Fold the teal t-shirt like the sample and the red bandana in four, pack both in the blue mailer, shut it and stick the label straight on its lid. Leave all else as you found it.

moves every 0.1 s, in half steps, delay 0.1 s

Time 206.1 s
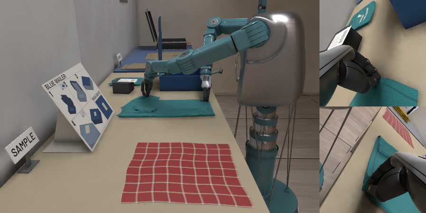C520 R566621615500600500479500402000t513543622i518556624m505550621e586527691 L480621642500600500554500416000t513452620i520449624m503447624e534558565

hold
Lt505483492
Ri502482493m500498500 Li502516492
hold
R500506503 L500504497m501508496
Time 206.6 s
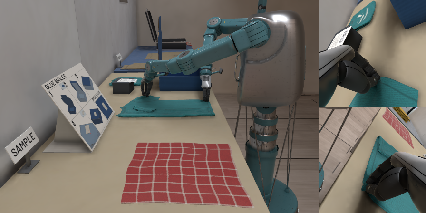C520 R565621615500600500479500402000t515544622i522554624m505551622e586527692 L480621641499600500554500416000t513452620i521450624m503447624e534558564

R501502501503500500500t504521489m500496498e503506506 L501496496501500499500t505482491
R501496501506500500500m500495498e503508506 L500486494506500500500i497512494
R501490499507500498500t504520490e501504501 L500472492508500500500
R500486494508500500500t504518491 L499462486508500500500i497513494m502509496
R498484493510500501500e498498496 L499456480511500499500i499514493
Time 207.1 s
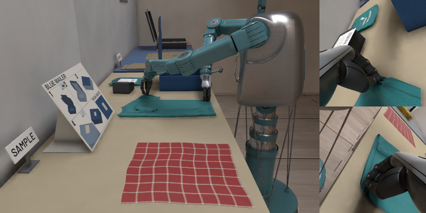C520 R565620615501600504479504402000t515552619i524547622m505552623e586528692 L480617640500600504554504416000t512450620i520451623m503446624e533558560

R500484492510500501500i496491496e499500499 L499458475513500498500
R500484492508500500500m500493497e497502494 L499458469513500498500
R499484489508500500500e494500492 L500462465511500499500
R501490490i498489494e495500493 L499476475m501510495
R501496496503500500500e497500494 L499492489
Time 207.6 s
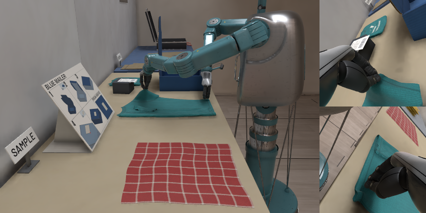C520 R565616613500599512479512403000t513553619i521547623m503553624e586528691 L479606633500599514555512417000t512449620i520452623m504446625e530557546

hold
Ri496493496
Rt501504498i497498500m501497499 L500500500
Rt500497501i497502502m501500500
Rt499490504i499505503m500502501
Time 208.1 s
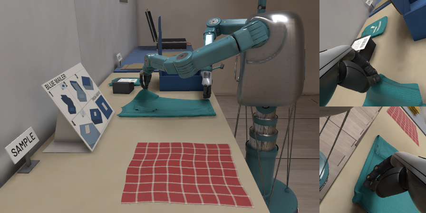C520 R565616613500599513479512403000t515556618i523546623m504551623e585528690 L479606632500599514555512417000t512449620i520452623m503446626e530557544

R500500500t499488504i500505502m500502501
Rt499488504i501504502m500502501
R499500504497500500500t498486504i502506503m500504502e508510512
R500498508t498481504i503510504m500507502e512514519
R500498508496500499500t497479504i503512504m500509502e512508519
R499500507494500500500e508502512
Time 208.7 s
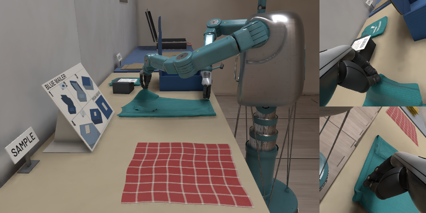C520 R565615614500599511479511403000t514553617i523549625m504551624e587529692 L479606632500599514554512417000t512449620i520452623m503446626e530557544

R498500509t497480504i501512503m500510502
R499500507497500500500t500492501i500507501
R499500507494500500500t501494501i498506500m500505500
Rt502497501i498503499
R499500507497500500500t502495502i499507500m500505500
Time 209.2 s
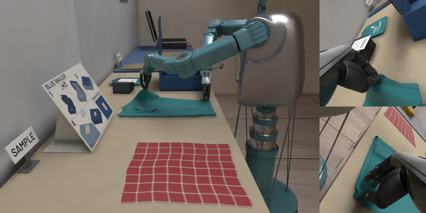C520 R565615616500600507479507402018t512530622i525563628m504562626e588530695 L479605632500599514554512417000t512449620i520452623m503446626e530557544

R497500506496500499500t501497501i499504498
R497500506494500500500t501495501i499505499m500505500
R497504506494500500500t501497501m500503500
R499510507494500500500t501495501i499505499m500505500
R499518504494500500500i499503499
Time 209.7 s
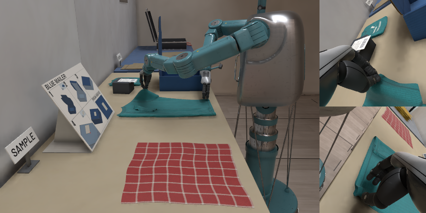C520 R565615617500600503479503402030t514524623i523569627m504569626e590531697 L479606632500599514555512417000t512449620i520452623m503446626e530557544

R501524501i499502499
R500522500
R500514500
Rt501500500
hold
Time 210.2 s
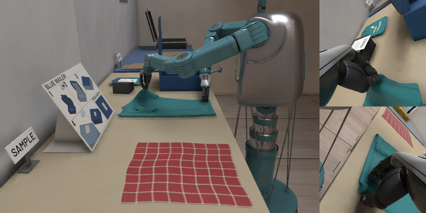C520 R565620618500600500479500402036t514521624i521572626m504573626e591535698 L479606632500599514555512417000t512449620i520452623m503446626e530557544

hold
R500500500499500501500
R500502500
R500504500
R500506500
R500506500499498499500
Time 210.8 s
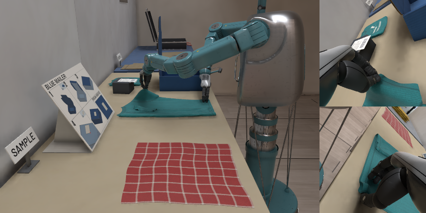C520 R565621618499600500479500402036t515521624i521572626m504572626e591535698 L479606632500599514554512417000t512449620i520452623m503446626e530557544

R500506500
R501506501500500500500
hold
Rm501501500
hold
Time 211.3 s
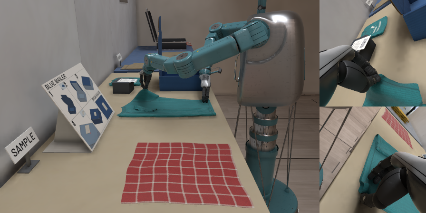C520 R565621617499600499480499402036t515521624i521572625m504572625e591536698 L479606632500599514554512417000t512449620i520452623m503446626e530557544

hold
R500506500t500501500i500499500
R499506499t500507499i500496499m500498500
R500506497t500504500i500497500m499496500
R500506497t500506499i500496500m500498500
R500504497t501515496i499490498m500495499
R500506497t502525492i499483495m500492498
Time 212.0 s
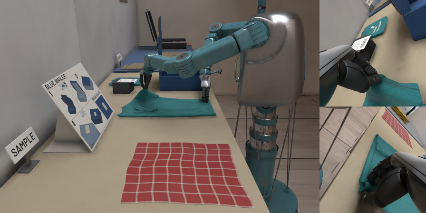C520 R564621617499600499480498402028t515526624i521568625m504569625e591536698 L479606632500599514554512417000t512449620i520452623m503446626e530557544

R498506496t502524492i499483495m500491498
R498504496m500493498
R500504497t502512496i500490497m500495499
R500506497t501511496m500496499
R498506496t502513495i500488496m500495499
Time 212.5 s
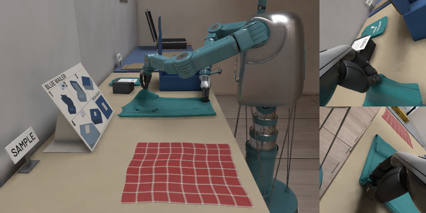C520 R564622616499600499479499402002t516543620i520558623m504560623e590536697 L479605632500599514554512417000t512449620i520452623m503446626e530557544

R500506494t501513495m500495499
Rt501515494i499486495m500494499
R501508496
R498508496t501517493i499485495m500494498
R498506496t502518492i499484494m501494497
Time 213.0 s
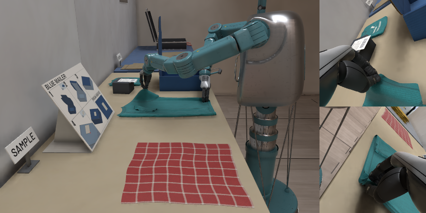C520 R564621614499600499479499402000t517542621i521557624m504558624e590537696 L480606632500599514555512417000t512449620i520452623m503446626e530557544

Rt502519492
Ri499484493m501493497
R500506500
Ri499483493
Rt501520491
R503506500
hold
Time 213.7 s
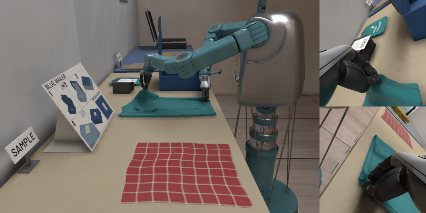C520 R564621614499600499479499402000t517542621i522557625m505557624e589537695 L480606632500599514554512417000t512449620i520452623m503446626e530557544

hold
R501504501
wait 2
Ri498482492m500493497
hold
R501502499503500500500 L500494494503500500500
R501498499504500498500 L499488489
R501492496507500498500 L499480480506500500500
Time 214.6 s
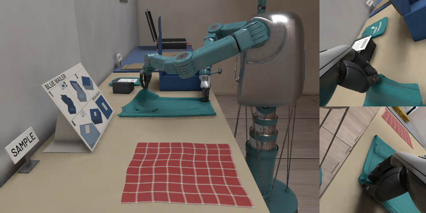C520 R564621614500600500479500402000t517542621i522558625m505556624e589536695 L479605632500599515555513417000t512449620i520452623m503446626e530557543

R500484494508500500500m500493497 L500474473508500500500
R500480492510500501500t501521490 L498472463510500498500
R499480489511500499500 L498472458511500499500
R499482486513500498500i498481492 L499476453511500499500
R499484486513500498500e486490477 L499480450510500498500
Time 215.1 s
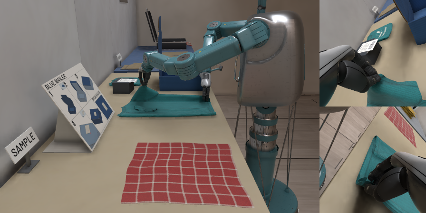C520 R564617612500600509479508403000t517542622i522558625m505556624e587533692 L479598623500597523555520419000t512449620i520452623m503446626e530556533

R501486482511500499500e488498478 L498482449510500498500
R500488479513500501500e486502474 L498484449510500498500
R497488476513500501500 L497488446508500500500
R497490476514500499500 L496490445510500501500
R499496477513500498500t502522490 L497498446511500499500
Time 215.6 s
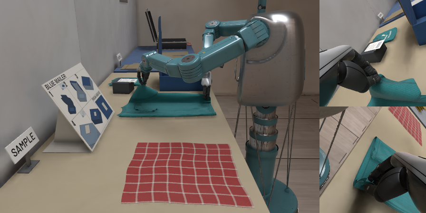C520 R564613607501598520479520404000t517542622i521557625m505555624e583531685 L479593610500595532555526421000t512449620i520453623m503446626e533555519

R500500479511500499500 L497504446513500498500
R500502479513500501500i499481492m500493497 L497508446513500498500
R499502477513500501500e487510464 L499512445511500499500
R500504479514500499500e488516465 L499516445511500499500i500512494
R502504480513500498500t501523489i497480491e490516467 L499518448514502499500
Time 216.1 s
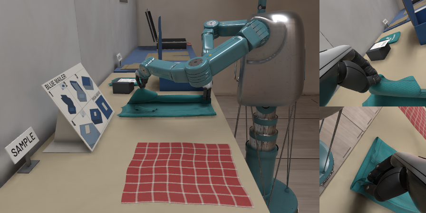C520 R564613602501595531479531407000t518542622i523557625m504555624e578530675 L478595596501591542555535424000t511449620i520453622m503445626e539557507

R501504482511500499500e491512465 L498520449514500499500
R501506482511500499500e494516468 L498524449511500499500
R501508484513500501500e494518468 L498528452511500499500m501511494
R499510486513500501500e496520469 L499532453511500499500
R501512484510500501500e497520470 L499536459511500499500
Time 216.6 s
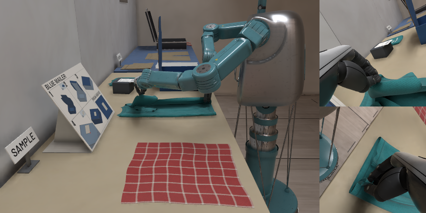C520 R564615598502591542479541411000t517542622i521557625m504555624e576534666 L478601583501585552555543428000t512449620i520454622m503446626e546561500

R501512487510500501500e499518472 L500538462511500499500
R501514490508500500500e500520476 L500540467510500498500
R501512490508500500500e500522479 L499536475508500500500
R501510493506500500500m500493497e502522486 L499530483508500500500
R501506496e502518491 L501522490
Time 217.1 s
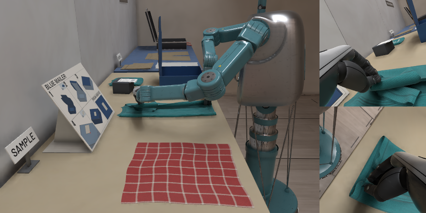C520 R564618595502587549479549415000t517541622i521557625m504555624e576540660 L477610574502580560555549433000t511449620i520454622m503446626e551568501

R501504499503500500500e501510496 L500510494
R500502500t502524489
hold
L500500500
hold
hold
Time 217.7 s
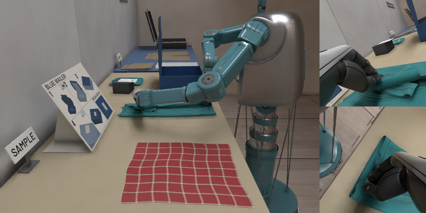C520 R564618595502586551480550416000t517542623i521557625m504554624e576542658 L477612573502579561555550434000t511449620i520454622m503446626e552570502

Ri499479491
hold
L500506506
R500500497m501494497e503512503 L499512513
R500498497499498501500t502518492i502483493m501496498e504518504 L501514514t506487494i499509496m502509495
R500498497t501513495i502486495m501498499e506518505 L500510508t505497499i500502499m502505497
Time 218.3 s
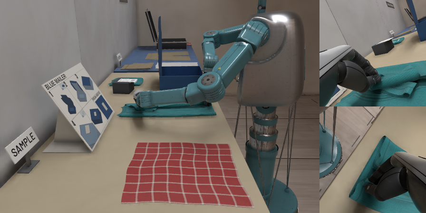C520 R564618594502586551480550416000t516542623i518557625m504553624e576543658 L477613575502579561555550434000t511449620i520454622m503446626e551571503

R500498497t501511496i502488496e506516503 L500504506t504511504i501491502m502498499
R500500494t499504499i502493498m500501501e504516498 Lt505513505i502490503
R500498494t498494501i502501499m500506501e504516501 L500500500t505519505i501487503m501495499
R501498496t498494501i501501499m500504501e504516501 L500500497t506519505i501490503m500497500
R500498497t498489501i500506500m500508501e504514501 L500498497t504513502i501491501m500495500
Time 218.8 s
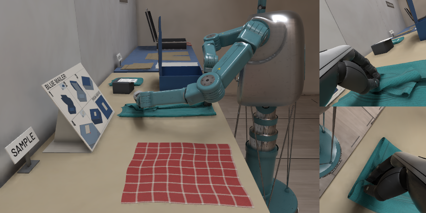C520 R564618593501587550480549415003t516539623i521557625m504557625e578548659 L477614576502579561555550434004t514462624i521444625m505442625e551572504

R500498497500500500500t499494501i500504501m500503501e506514500 L500496497t500502500i500497500m500499500
R500498497t500493500i500506500m500506500e506514500 L500496497t499502499i500495499m500495500
R500496497t500499500i500502500m500501500e504514501 L500496497t499500500i500498500m500498501
R499498499500502500500t500495500i500505500m500505500e506516503 L501496499t499505500i500495500m500494500
R500496500497502500500t500499500i500502500m500502500e506516505 L501496499499498499500t500502500i500498500m500498500
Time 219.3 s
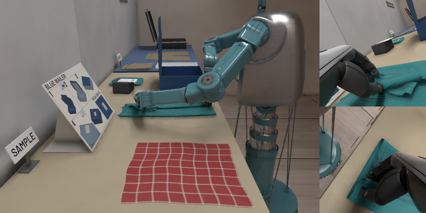C520 R564617593501587550480549415018t515530624i521563625m504563625e579552659 L477613575502579561555550434018t515470624i521437625m504437625e551571504

R499492501492508503500t500496500i500504500m500505500e511520518 L501492496491494498500t500504500i500495500m500496500
R496488504486516506500t501500500i500501500m499500500e517532529 L503490497483490495500t500501500i500499500m499500500
R489482506482520508500t500497500i500503500m500503500e522536536 L506482497478486494500t500503500i500497500m500497500
R485478511482520508500t500499500i500501500m499500500e524536536 L510478495477484493500t500501500i500500501m500499500
R481472512482522508500t500497500i500502500m500503500e522526536 L511474491477484493500t500503500i500498500m500497500
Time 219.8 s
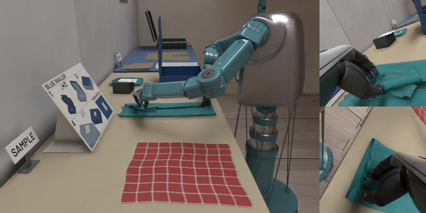C520 R562614593503592540468539414025t515527624i521567625m504567625e582558664 L478611574500586551563539433026t515473624i521433625m504433625e551565498

R477468514482522508500t500499500i500501500m500501500 L514470491477484493500t500501500i500499500m500499500
R472464515481522509500t500497500i500502500m500502500 L517468491478484494500t500502500i500498500m500498500
R471460517481520509500t500499500i500501500 L518466489478484494500t500501500i500499500m501500500
R471462517482520508500t500498500i500501500 L516466488480484492500t500502500i500498500m500499500
R472466515485518505500i500501500m500501500 L515468489480486492500i500499500
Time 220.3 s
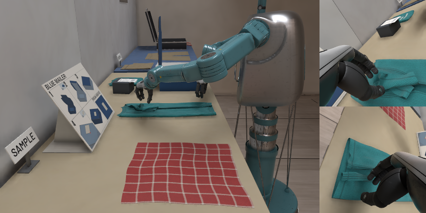C520 R556605597502597523449520417030t515525624i521569625m504569625e587562674 L482603571500595532574522436029t515475624i521431626m505431625e549549490

R478472512487514505500 L511474491484488494500
R483478509490510505500 L507482493489492498500
R490486505494506503500 L504490496493496499500e497484497
Le497490500
L500498500
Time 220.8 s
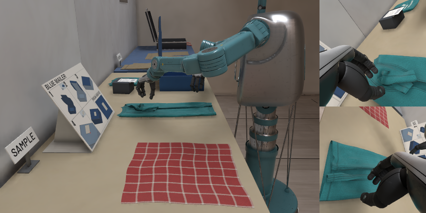C520 R551599599500599514440511421032t515524624i521570625m504570625e589561679 L485598568500598521579513440031t515477624i521430626m504430625e549544488

hold
hold
B501501505
B503504517
B505509533
B507514547
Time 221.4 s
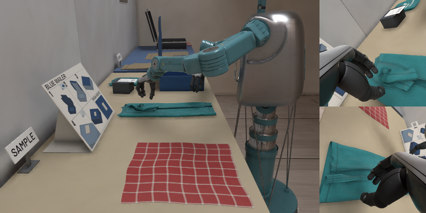C520 R550599597500599514442511420032t515524624i521570625m504570625e586561677 L485598565500598521581512442031t515477624i521430626m504430625e550543486

B508517559
B509518566
B509518569
B509518566
B509517560
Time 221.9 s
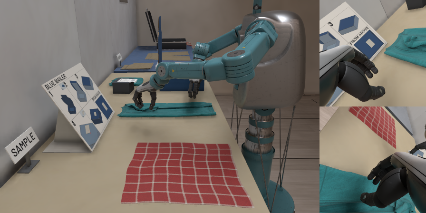C520 R543599570497599513461511409032t515524624i521570625m504570625e561561657 L486598525495598521591512461031t515477624i521430626m504430625e568543462

B507514550
B505510537
B503505521
hold
hold
